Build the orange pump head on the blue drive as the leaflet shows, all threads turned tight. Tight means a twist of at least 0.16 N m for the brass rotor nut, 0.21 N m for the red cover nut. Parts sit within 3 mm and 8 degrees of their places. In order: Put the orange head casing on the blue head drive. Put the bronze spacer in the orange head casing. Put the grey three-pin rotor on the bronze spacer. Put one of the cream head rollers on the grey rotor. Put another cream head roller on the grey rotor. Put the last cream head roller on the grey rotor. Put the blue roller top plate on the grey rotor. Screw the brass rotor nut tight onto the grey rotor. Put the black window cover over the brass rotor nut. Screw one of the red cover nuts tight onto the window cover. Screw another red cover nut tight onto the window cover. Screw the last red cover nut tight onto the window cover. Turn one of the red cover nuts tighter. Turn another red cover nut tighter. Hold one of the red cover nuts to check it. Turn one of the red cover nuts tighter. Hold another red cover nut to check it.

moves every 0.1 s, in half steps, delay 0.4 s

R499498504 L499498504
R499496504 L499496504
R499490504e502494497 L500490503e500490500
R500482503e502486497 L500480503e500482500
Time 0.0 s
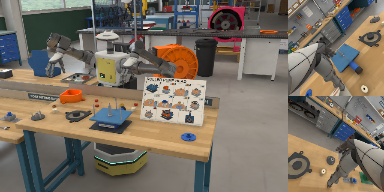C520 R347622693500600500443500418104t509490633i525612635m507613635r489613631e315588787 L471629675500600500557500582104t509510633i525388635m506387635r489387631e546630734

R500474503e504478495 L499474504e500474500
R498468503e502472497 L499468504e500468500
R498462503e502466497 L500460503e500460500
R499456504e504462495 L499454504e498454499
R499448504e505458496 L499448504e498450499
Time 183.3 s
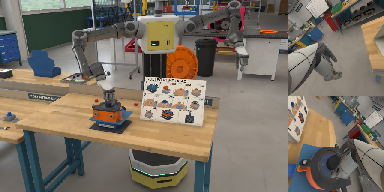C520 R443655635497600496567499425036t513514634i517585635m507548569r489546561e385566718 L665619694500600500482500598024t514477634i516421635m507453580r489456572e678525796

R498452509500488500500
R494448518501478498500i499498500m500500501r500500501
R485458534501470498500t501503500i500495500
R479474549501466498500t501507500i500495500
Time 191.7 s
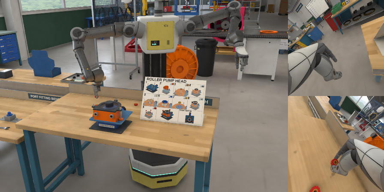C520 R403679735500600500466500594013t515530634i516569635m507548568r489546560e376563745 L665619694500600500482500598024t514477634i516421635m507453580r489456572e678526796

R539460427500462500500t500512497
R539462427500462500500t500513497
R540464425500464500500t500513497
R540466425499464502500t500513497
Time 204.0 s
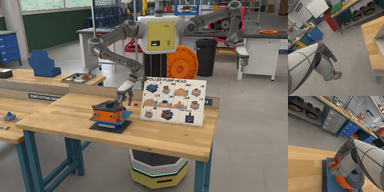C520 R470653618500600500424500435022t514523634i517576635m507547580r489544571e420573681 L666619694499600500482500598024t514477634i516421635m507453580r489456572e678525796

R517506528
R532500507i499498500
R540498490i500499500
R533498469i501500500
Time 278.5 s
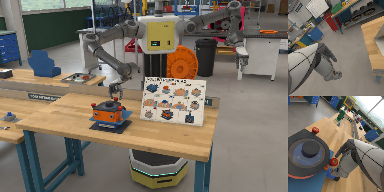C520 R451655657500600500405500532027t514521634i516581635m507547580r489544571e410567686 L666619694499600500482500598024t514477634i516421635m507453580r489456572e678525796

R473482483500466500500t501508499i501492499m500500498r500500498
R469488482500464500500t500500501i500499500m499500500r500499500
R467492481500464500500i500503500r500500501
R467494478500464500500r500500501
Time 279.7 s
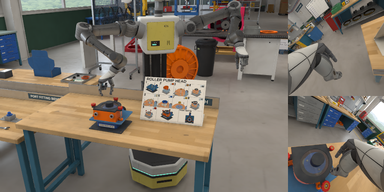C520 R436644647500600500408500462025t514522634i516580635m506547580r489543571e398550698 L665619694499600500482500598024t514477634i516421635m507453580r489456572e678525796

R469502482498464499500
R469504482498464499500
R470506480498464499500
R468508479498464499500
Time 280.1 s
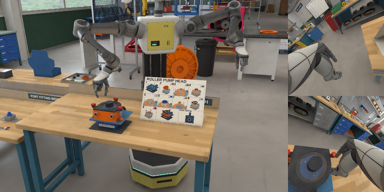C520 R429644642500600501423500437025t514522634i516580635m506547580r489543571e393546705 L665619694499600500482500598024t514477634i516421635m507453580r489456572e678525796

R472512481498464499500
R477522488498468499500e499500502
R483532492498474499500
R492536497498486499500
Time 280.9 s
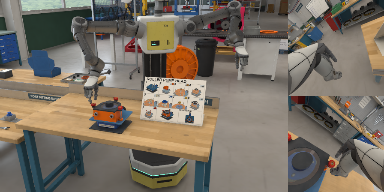C520 R418650634500600500465500406025t514522634i516580635m506547580r489543571e388544713 L665618694500600500482500598024t514477634i516421635m507453580r489456572e678525796

Rt500503500i500499500
Rt501506500i500495500
Rt501509500i500492500
Rt502510500i500490500
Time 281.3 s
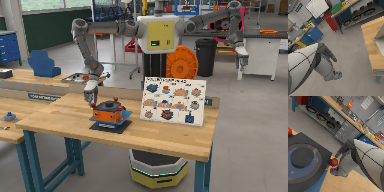C520 R417655633500600500467500406025t514522634i516580635m506547580r489543571e389546711 L665619694500600500482500598024t514477634i516421635m507453580r489456572e678525796

Rt502510500i501489500
Rt500500499i500494500
Rt501512496i502489496m500500498r500500498
Rt503525491i504477491m500500496r500500497
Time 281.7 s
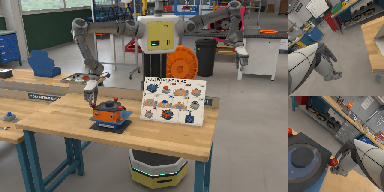C520 R417655634500600500467500406017t515528634i516576635m506547580r489543571e389546711 L665619694500600500482500598024t514477634i516421635m507453580r489456572e678525796

Rt503533486i505470486r500500497
Rt503533487m500500497r500500497
Rt504533487i504469487m500500497r500500497
Rt504533487m500500497r500500497
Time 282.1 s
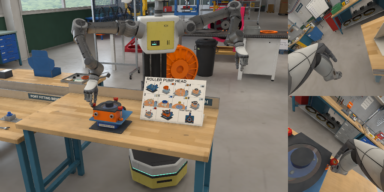C520 R417655633500600500467500406012t515530634i517570636m507547580r489543571e389546711 L665619694500600500482500598024t514477634i516421635m507453580r489456572e678525796

R502498501t504533487i503470487m500500497r500501497
Rt504533486m500500497r500501497
Rt504533486m500500497r500501497
R502498501500508500500t504533487m500500497r500501497
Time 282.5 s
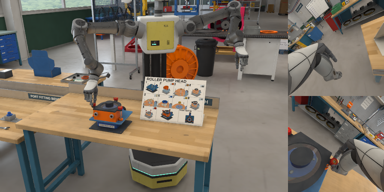C520 R417655634500600500467500406010t516532634i519569635m507547575r489543567e389546711 L665618694500600500482500598024t514477634i516421635m507453580r489456572e678525796

R502498501500544500500t504533487i503469486m500501497
R502498501500584500500t504533487r500501499
R503498500500602500500t505533487m500501499r500502499
R501498498499606502500t505533487m500501499e544538433
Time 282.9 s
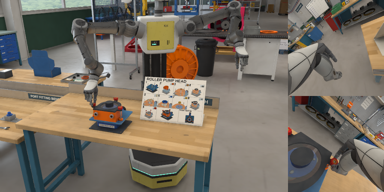C520 R417655634500600500467500406010t516532634i519569635m507547571r489544563e389546711 L665619694500600500482500598024t514477634i516421635m507453580r489456572e678525796

R500498500500606503500t505534486i504470487
R500498500502606501500t505534486
R500498500502608501500t505534486
R499498502502608501500t505534487i505471488
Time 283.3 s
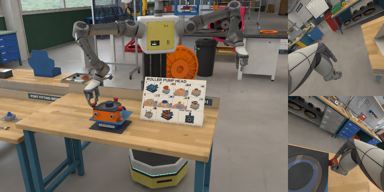C520 R417655634501600500424501435010t515532634i518569635m507548568r489546560e393551705 L665619694500600500482500598024t514477634i516421635m507453580r489456572e678526796

R499498502502608501500t505534486
R500498503500606503500t504527491i503478492
R499498504502590501500t501509498i497490497
R500498507501572498500t500498501i496501500
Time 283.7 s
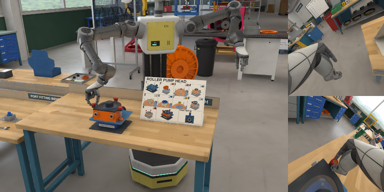C520 R417655633501600500400501509011t515531634i516569635m507549567r489547560e402560693 L665619694500600500482500598024t514477634i516421635m507453580r489456572e678525796

R503498510500562500500t500498500
R509496512500556500500t500498500i498503500
R507496508500536500500i499501500
R503498502t500498499i498503499
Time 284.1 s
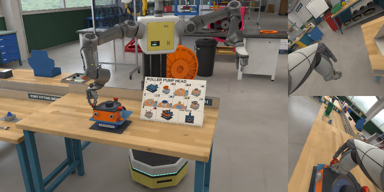C520 R417655632500600500433500574010t516532634i522568635m507549567r489547560e410568686 L665619694500600500482500598024t514477634i516421635m507453580r489456572e678525796

Rt499494499i497507499m500499504r500498503
Rt499491499i498512499m500498507r500497507
Rt499494500i499508500m500498508r500497507
Ri500502501m500500507r500499506
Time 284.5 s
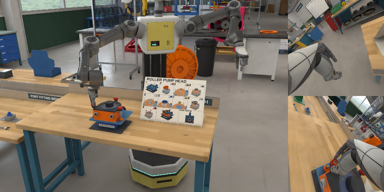C520 R417655634500600500466500594016t515528635i518571635m507549567r489547560e413572685 L665619694500600500482500598024t514477634i516421635m507453580r489456572e678525796

R500498503500494500500t500501501m500501505r500500504
R500498503500464500500t500501500r500500503
R499498502500432500500t500501500m500500502
R499498502500418500500r500500501
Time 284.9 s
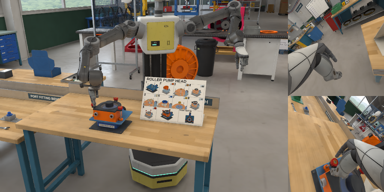C520 R417655633500600500466500594028t514520634i516582634m507546574r489544566e413572685 L665619694500600500482500598024t514477634i516421635m507453580r489456572e678525796

R499498504500414500500
R499496504500416500500
R499494502500422500500
R499482502500452500500
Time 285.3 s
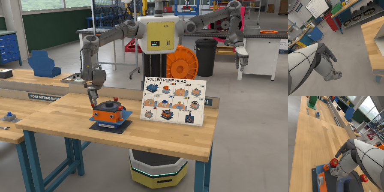C520 R417655633500600500442500582027t514521634i516581635m507547579r489544571e411569686 L665619694500600500482500598024t514477634i516421635m507453580r489456572e678525796

R500466503500482500500
R507458500500488500500
R515458496500480500500t500501500i500499500
R525468493500470500500t500504499i501495499
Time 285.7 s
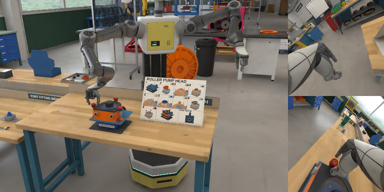C520 R417655633500600500405500531027t514521634i516581635m507547580r489544571e405562690 L665619694499600500482500598024t514477634i516421635m507453580r489456572e678525796

R534480491498466499500t500501500i500499500
R538488489500466500500
R540490487500464500500
R541494488500464500500
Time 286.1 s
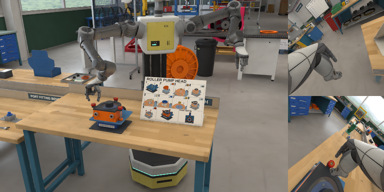C520 R419647633500600500401500516027t514521634i516581635m507547580r489544571e403556692 L665619694500600500482500598024t514477634i516421635m507453580r489456572e678525796

R540496490500464500500
R541496488498464499500
R540496490498464499500
R540498490500464500500
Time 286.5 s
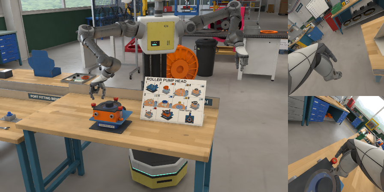C520 R427644630500600500401500489025t514522634i516580635m507547580r489544571e403554692 L665619694500600500482500598024t514477634i516421635m507453580r489456572e678525796

R540500487500464500500
R540502487500464497500
R541502488500464497500
R540502490500464500500
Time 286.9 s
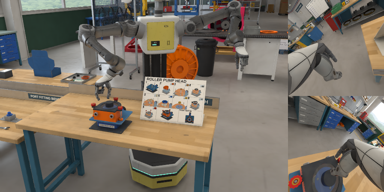C520 R437643627500600500408500462025t514522634i516580635m507547580r489544571e405553690 L665619694499600500482500598024t514477634i516421635m507453580r489456572e678525796

R538504489500464500500
R538506489498464499500
R538506489498464499500
R540510490498464499500
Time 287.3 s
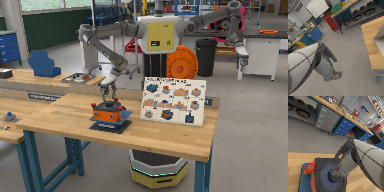C520 R446644624500600500422500438025t514522634i516580635m507547580r489544571e406553689 L665619694499600500482500598024t514477634i516421635m507453580r489456572e678525796

R537514490498464499500e511502488
R529522491500468500500
R519530494500472500500
R510536500500482497500
